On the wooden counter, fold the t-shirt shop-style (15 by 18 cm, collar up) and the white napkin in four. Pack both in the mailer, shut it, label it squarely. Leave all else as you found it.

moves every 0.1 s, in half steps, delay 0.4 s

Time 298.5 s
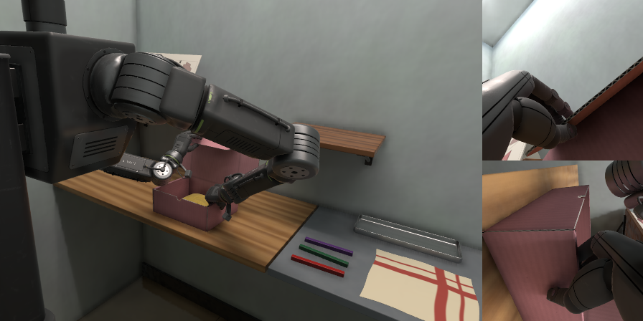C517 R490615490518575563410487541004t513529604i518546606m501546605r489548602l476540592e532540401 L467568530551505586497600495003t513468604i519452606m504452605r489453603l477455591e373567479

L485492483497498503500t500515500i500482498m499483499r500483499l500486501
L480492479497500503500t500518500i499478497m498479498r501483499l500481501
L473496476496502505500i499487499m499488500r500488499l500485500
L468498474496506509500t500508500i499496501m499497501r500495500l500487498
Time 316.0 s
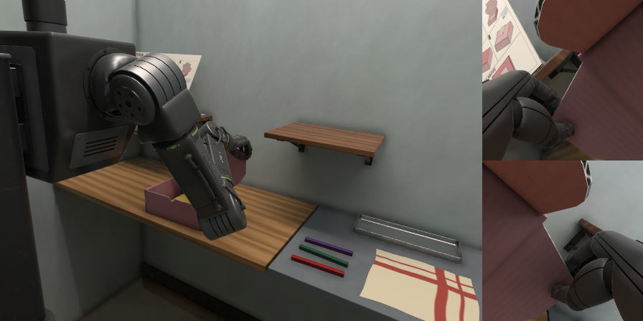C517 R506574504536584541555446564000t509533603i517544605m504546605r490540602l477542592e495578402 L432574544514584552478554419000t510465604i518454605m503453606r490459602l477457592e345548489

Li499508497r500499501
Rt503508497i499489495m500496498r500502501 Lt502491497m501503499
hold
hold
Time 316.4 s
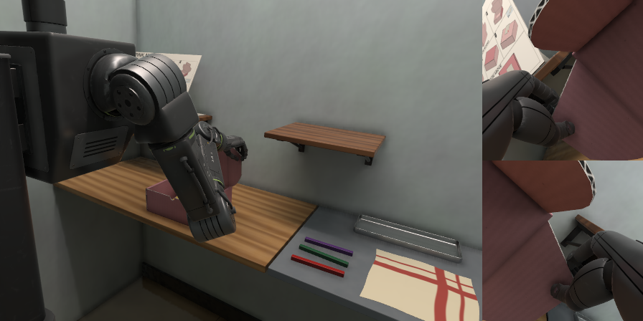C517 R503574502537584539558446561000t512534603i517547606m504545604r490538601l477542592e490581403 L432574540512584553482554418000t513464604i518451606m503455605r490461601l477457592e346550488

hold
hold
hold
hold
R486504497 L502504496503506499500
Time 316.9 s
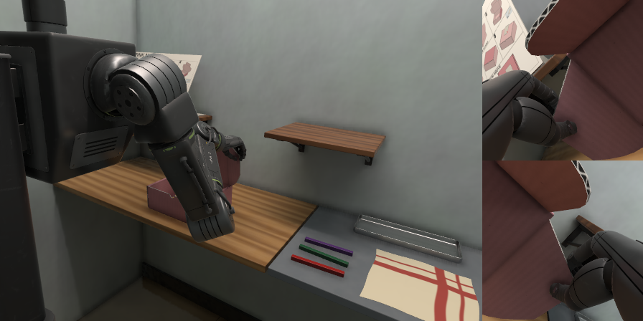C517 R502574502537584539558446561000t513534603i516546605m503544604r490538601l477542592e489581403 L433574540512584553482554418000t514465604i517451606m504456604r490460602l477457592e347550488

R479506494503500499500 L502508496503510499500t500490496i500510497m500501499e489492500
R471512490 L500512496504514500500
R466514488503500497500 L500514496504518500500
R468516489t503507498i501490497r499503501 L500514496504518500500
R471512492 L502514496503516499500
R478510495t501508498m500499500r500499500
L504506495502506501500t499490496m500500501
